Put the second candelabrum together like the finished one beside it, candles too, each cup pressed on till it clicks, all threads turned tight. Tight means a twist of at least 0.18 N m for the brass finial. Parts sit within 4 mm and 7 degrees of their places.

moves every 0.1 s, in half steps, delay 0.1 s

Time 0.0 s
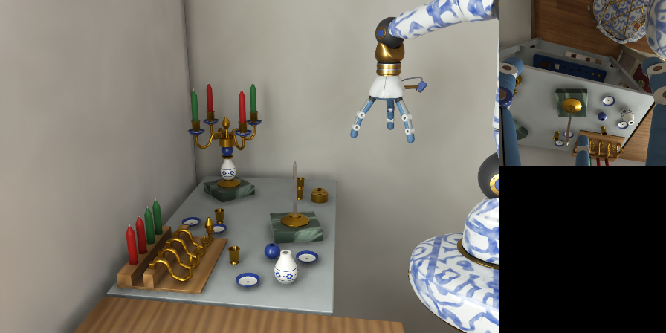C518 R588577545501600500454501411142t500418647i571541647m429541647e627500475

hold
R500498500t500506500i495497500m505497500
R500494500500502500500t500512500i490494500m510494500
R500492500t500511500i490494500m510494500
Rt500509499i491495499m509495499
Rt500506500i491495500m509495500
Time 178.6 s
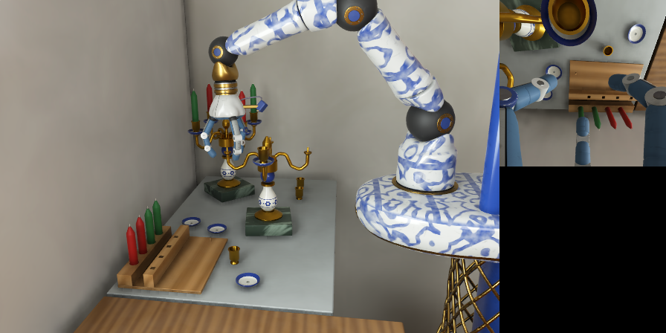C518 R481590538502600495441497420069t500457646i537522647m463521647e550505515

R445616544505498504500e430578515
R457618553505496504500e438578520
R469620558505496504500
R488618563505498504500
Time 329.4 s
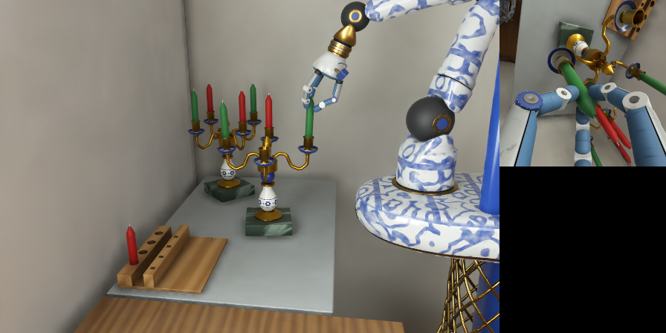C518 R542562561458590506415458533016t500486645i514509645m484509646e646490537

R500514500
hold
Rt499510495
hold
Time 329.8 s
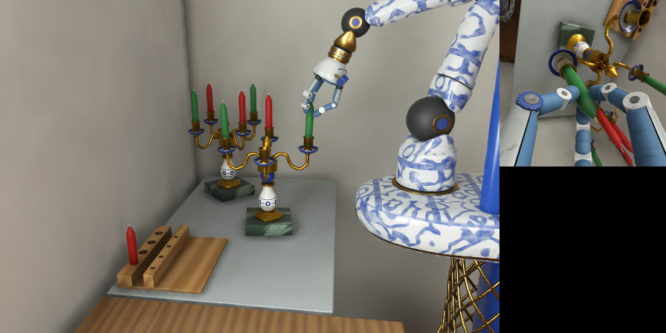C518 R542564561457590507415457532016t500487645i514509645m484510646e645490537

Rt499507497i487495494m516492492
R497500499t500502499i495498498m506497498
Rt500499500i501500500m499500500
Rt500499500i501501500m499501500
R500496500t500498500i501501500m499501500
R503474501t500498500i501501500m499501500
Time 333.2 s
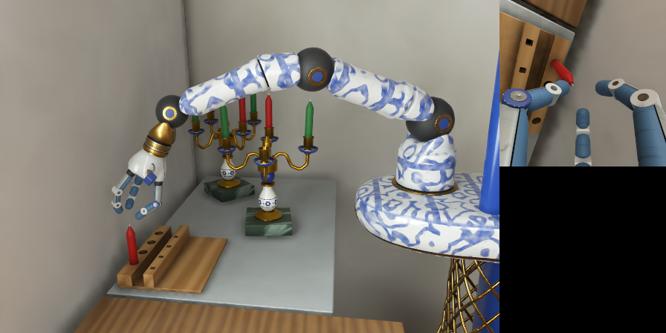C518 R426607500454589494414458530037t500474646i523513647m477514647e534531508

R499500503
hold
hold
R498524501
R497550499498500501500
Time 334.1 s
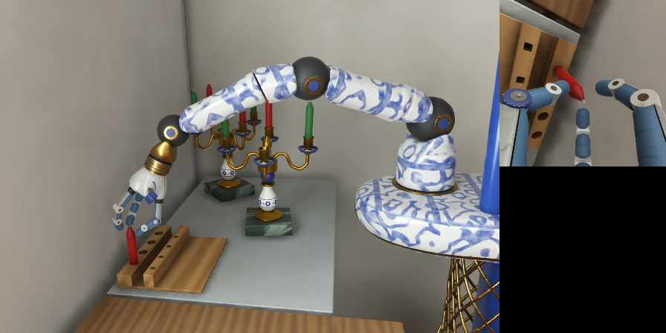C518 R426621500453588493415457530037t500474646i523513647m477514647e531538508

R500520500
hold
hold
hold
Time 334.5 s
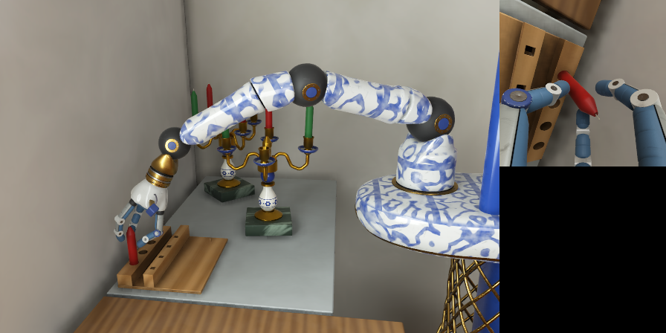C518 R426625500453588493415457530037t500474646i523513647m477514647e531539508

Rt500505500i495497500m504497500
hold
Rt500505500i495497500m504497500
Rt500505500i495497500m504498500
Rt500505500i495497500m504498500
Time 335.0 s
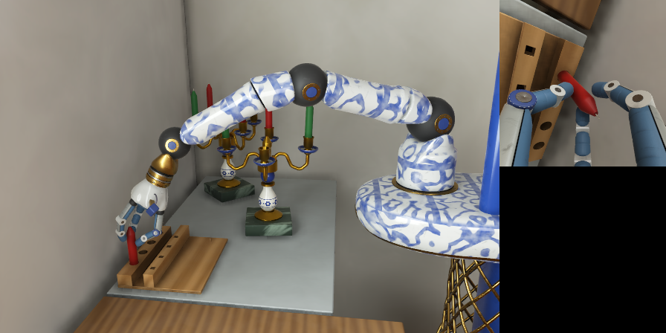C518 R426625500453588493415457530025t500480647i517510647m482510647e531539508

Rt500505500i495497499m504498500
Rt500505500i494497499m504497500
Rt500503499i495497498m505497498
Rt500508495i488493493m512493493
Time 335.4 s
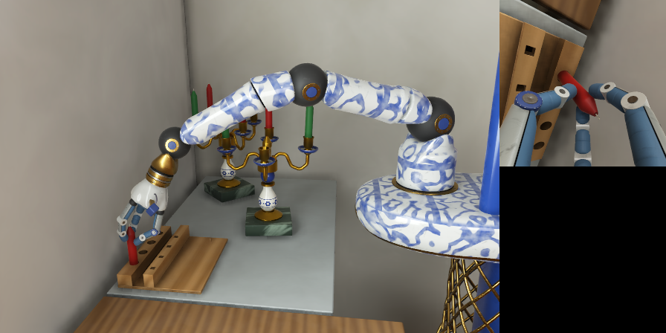C518 R426625500453588493415457530019t500483647i514508648m483509647e531539508

Rt500513492i481489488m518489488
R500488500t500515492i481489487m519490488
R500470500t500514493i482490489m518490489
R503452501
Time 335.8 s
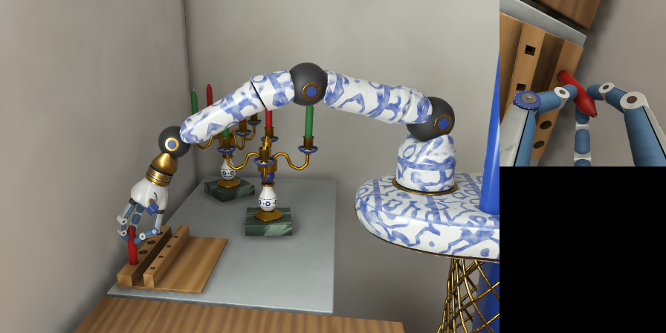C518 R426622500453588493415457530016t500484646i513507646m485508646e531538509

R504444502
R519434509
R543422519502500499500e539420496
R564410527502500496500
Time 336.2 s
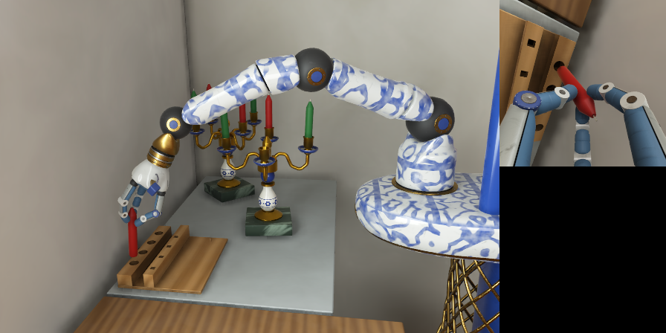C518 R430609502453588493415457530016t500484646i513507646m485508646e536526509

R576406532
R583408535501500495500
R587408537503500494500
R589410538
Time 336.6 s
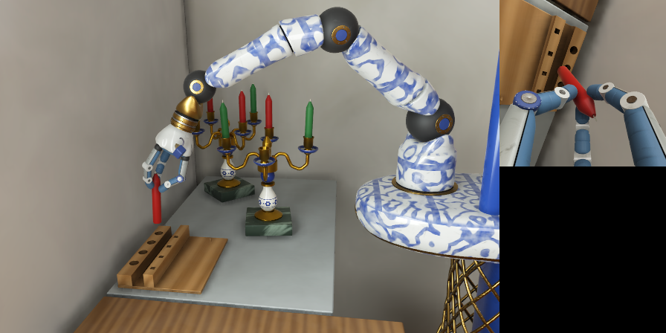C518 R447590509455589494414459529016t500484646i513507646m485508646e551506511

R592414539503500494500
R593416541503498494500
R593416541503498494500
R596420541503500494500
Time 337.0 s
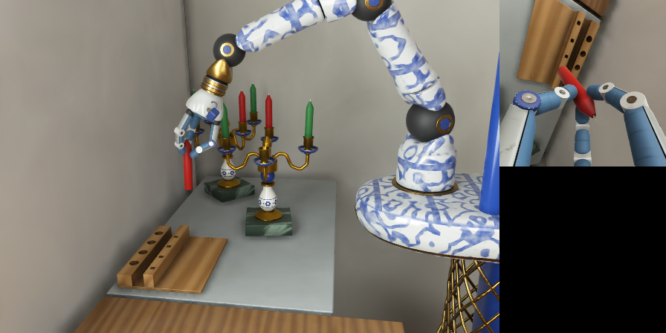C518 R466572517457590495412460528016t500484646i513507646m485508646e570491516

R599424542503500494500
R599428542503500494500
R601432545502500492500
R605438545502500492500
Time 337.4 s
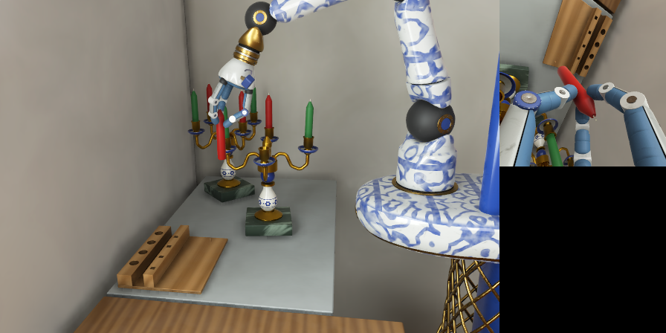C518 R486557525460592497411463527016t500484646i513507646m485508646e591483523

R608448546503500494500
R593466541
R572490532
R542504520
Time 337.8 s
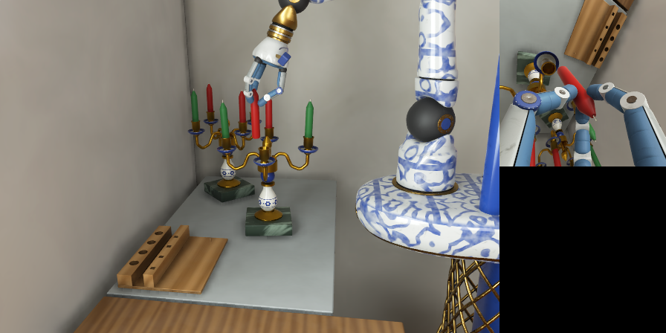C518 R505550533462592498411464527016t500484646i513507646m485508646e610481530

R519506510i482492490
R505502501501500497500
R500500500
hold
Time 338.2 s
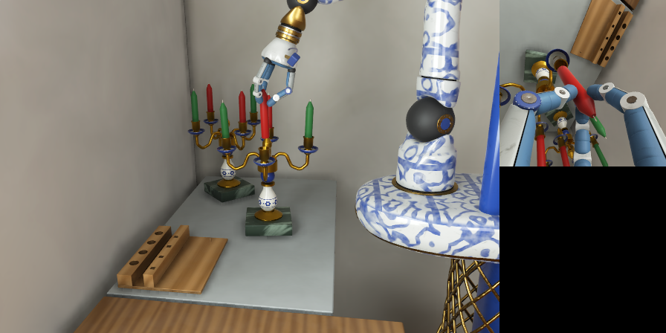C518 R508551534463593498410465526016t500484646i513507646m485508646e612481531

R498508501500498500500
R498522501501496502500
R498528501
R500526500
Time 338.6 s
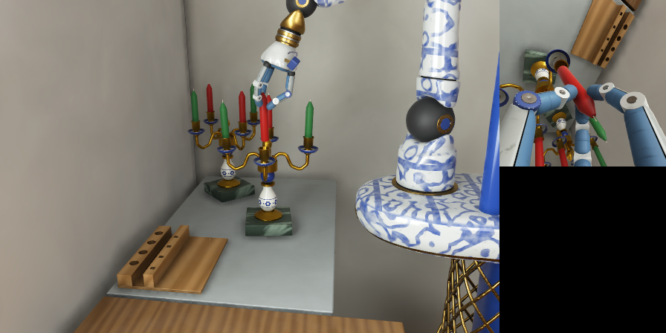C518 R508554535463593498410464525016t500484646i513507646m485508646e611481531

R500522500501500502500
R500518500
R501514502
R501510502
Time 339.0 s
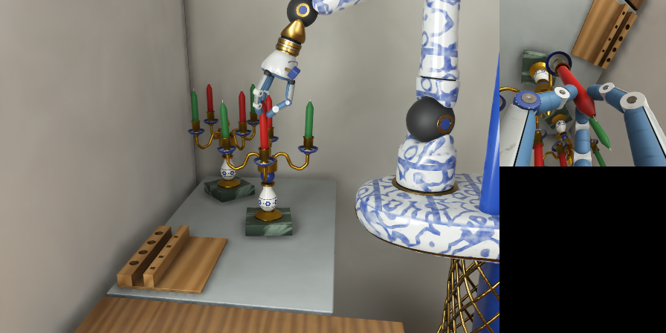C518 R508558535462592498410464524016t500484646i513507646m485508646e611481530

R500508500
R500504500
hold
hold
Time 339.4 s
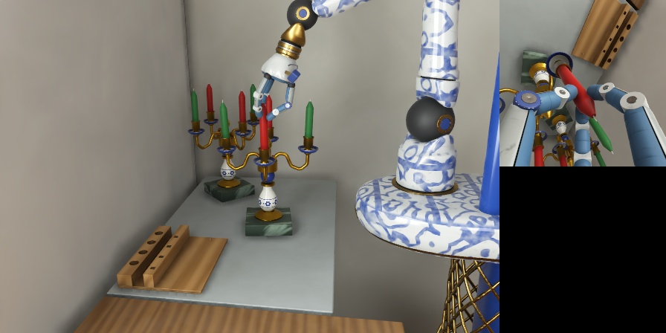C518 R508560535462592498410464524016t500484646i513507646m485508646e610481530

R500508500501498502500
R500518500502496503500
R501522502
R501522502
hold
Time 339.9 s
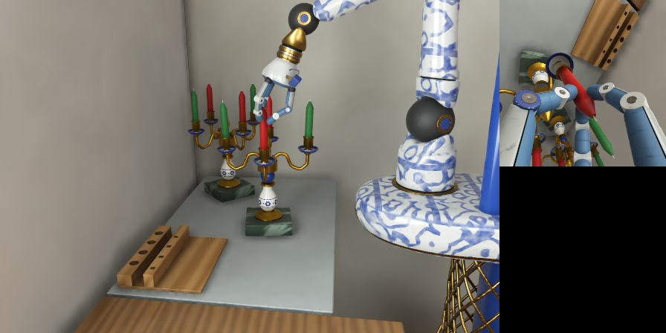C518 R508563535461592498410462523016t500484646i513507646m485508646e610481530

R500504500
hold
hold
Rt500510495i487493493m515493492
Rt500504499i495498498m505497498
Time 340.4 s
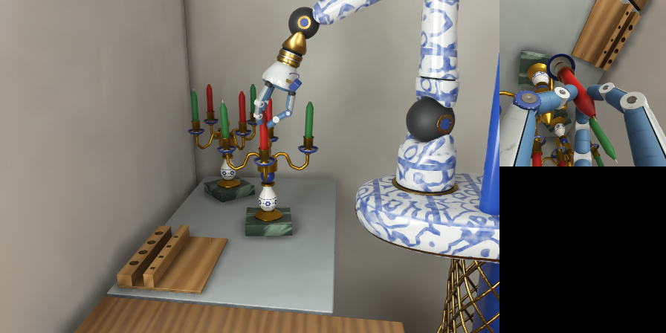C518 R508564535461592498410462523016t500484646i513507646m485508646e610481530

R500498500t500499500i501500500m499500500
R500494500t500499500i501501500m499500500
R500472500t500498500i501501500m499501500
R501446497t500498499i502501499m499501499
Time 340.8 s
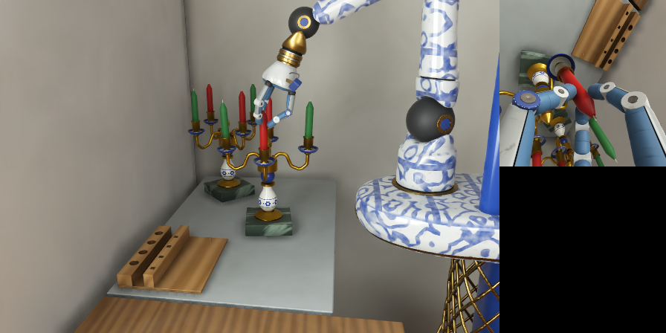C518 R508563535461592498410462523020t500482646i515508647m482509647e610481530

R499426491500500496500t500494500i506504500m496503500
R496422477502500487500t500489500i511507500m491506500
R485432439502500464500t500484501i515509501m487508501
R481450404502500443500t500487500i513507500m488507500
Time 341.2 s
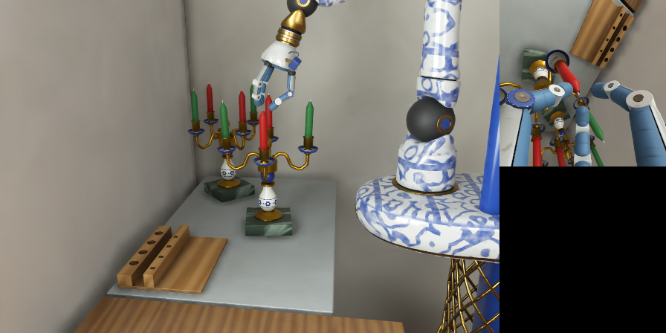C518 R508548532466594499408468523036t500473646i522513646m477513646e606481528

R479482401501500446500t500492500
R486508425501500462500i504502500
R496512458500498479500
Rt500499500
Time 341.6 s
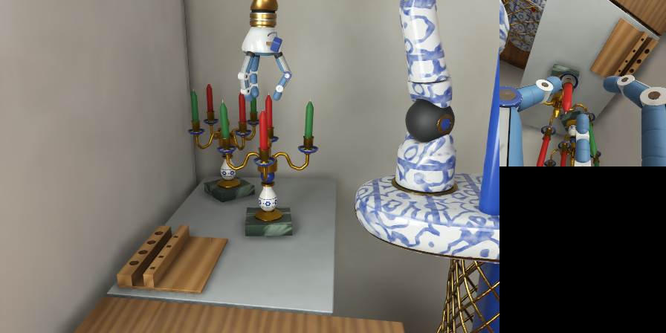C518 R505545514498600500403498523058t500463646i532518646m467519646e587484520

R501500497499500498500
hold
R500500500
hold
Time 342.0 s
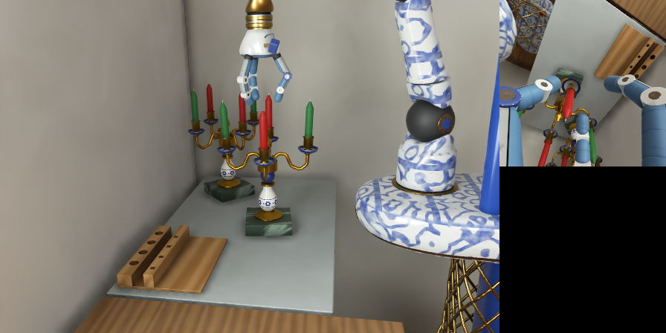C518 R505546513500600500403500522059t500462646i532518647m467519646e586484520

hold
hold
hold
hold
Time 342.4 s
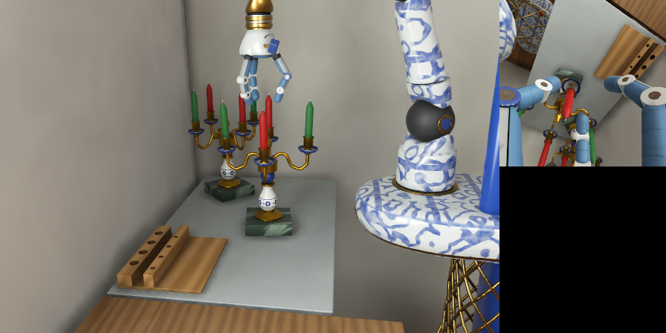C518 R505546513500600500403500522059t500462646i532518647m467519646e586484520

hold
hold
hold
hold
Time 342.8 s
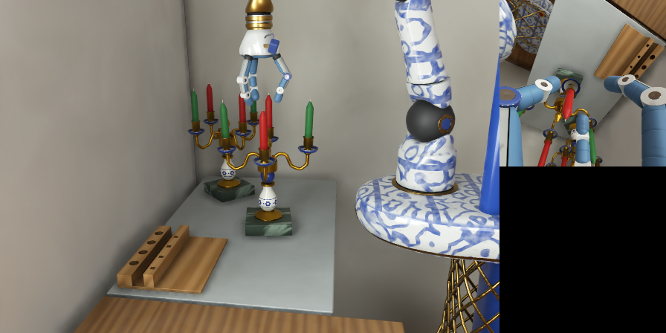C518 R505546513500600500403500522059t500462646i532518647m467519646e586484520

done
